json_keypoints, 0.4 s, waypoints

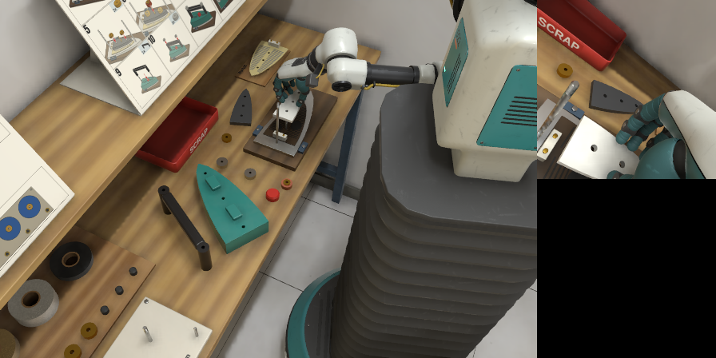R 331 -332 107, 1 -1 -100, 93 -36 1, 28, tips 14 24 125, 22 67 126, 4 68 126, -13 60 121, -28 62 109. Base. Camera 277 642 1035, 7 -61 -79, -99 -12 1
{"arm": {"points": [330.0, -330.5, 226.8, 308.3, -322.9, 106.6, 353.5, -340.3, 107.1], "thumb": [14.0, 23.8, 124.5], "index": [21.6, 66.8, 125.7], "middle": [4.4, 67.6, 126.3], "ring": [-12.8, 59.9, 121.2], "little": [-27.8, 62.0, 109.3]}, "base": [0.0, 0.0, 0.000]}

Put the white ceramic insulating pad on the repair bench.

{"arm": {"points": [350.9, -421.5, 227.8, 337.4, -412.6, 107.8, 364.5, -432.3, 107.9], "thumb": [16.7, 47.3, 116.8], "index": [20.8, 53.1, 121.4], "middle": [4.7, 57.7, 122.6], "ring": [-12.8, 59.8, 121.2], "little": [-27.7, 61.9, 109.4]}, "base": [-0.1, -0.1, 0.000]}
